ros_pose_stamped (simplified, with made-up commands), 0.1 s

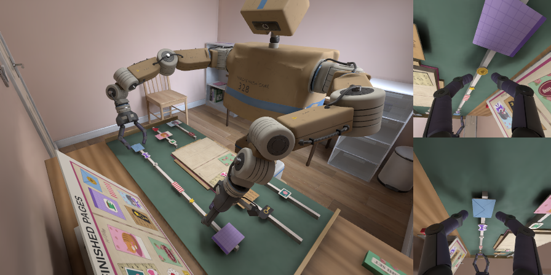R 547 -292 49, 0 42 -91, -100 1 0, 52, tips 0 -35 146, 0 34 147. L 549 193 51, 16 -39 -91, 92 39 -1, 34, tips 0 25 146, 0 -25 146. Base. Camera 798 448 524, -58 -63 -52, -74 67 2
right_pose: {position: {x: 0.5473, y: -0.2921, z: 0.0495}, orientation: {x: -0.685, y: 0.695, z: 0.154, w: 0.153}}
right_gripper: {position: 0.0518}
right_thumb: {thumb_x: 0.0000, thumb_y: -0.0347, thumb_z: 0.1461}
right_index: {index_x: 0.0000, index_y: 0.0337, index_z: 0.1468}
left_pose: {position: {x: 0.5486, y: 0.1928, z: 0.0507}, orientation: {x: 0.540, y: 0.813, z: -0.122, w: 0.179}}
left_gripper: {position: 0.0338}
left_thumb: {thumb_x: 0.0000, thumb_y: 0.0254, thumb_z: 0.1461}
left_index: {index_x: 0.0000, index_y: -0.0250, index_z: 0.1462}
base: {forward: 0.0000, left: 0.0000, turn_left: 0.000}

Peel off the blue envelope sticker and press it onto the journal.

right_pose: {position: {x: 0.5475, y: -0.2922, z: 0.0367}, orientation: {x: -0.685, y: 0.696, z: 0.153, w: 0.154}}
right_thumb: {thumb_x: 0.0000, thumb_y: -0.0349, thumb_z: 0.1461}
right_index: {index_x: 0.0000, index_y: 0.0336, index_z: 0.1468}
left_pose: {position: {x: 0.5487, y: 0.1923, z: 0.0382}, orientation: {x: 0.540, y: 0.814, z: -0.119, w: 0.181}}
left_gripper: {position: 0.0337}
left_thumb: {thumb_x: 0.0000, thumb_y: 0.0260, thumb_z: 0.1454}
left_index: {index_x: 0.0000, index_y: -0.0251, index_z: 0.1461}
